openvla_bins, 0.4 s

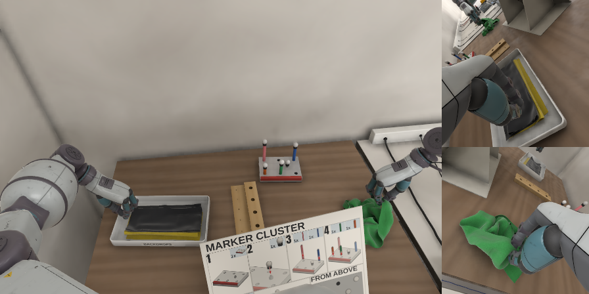R 537 171 1042, 7 75 66, -100 2 8, 0, tips 22 51 152, 31 69 154, 6 67 153. L -319 215 1033, 6 69 72, -100 -1 9, 0, tips 20 -51 152, 30 -65 155, 6 -63 154. Base. Camera 931, -6 -74 -66

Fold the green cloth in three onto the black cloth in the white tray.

126 120 115 128 135 135 0 128 128 128 128 128 128 128 128 128 128 128 128 128 128 128 0 128 128 128 128 128 128 128 128 128 128 128 128
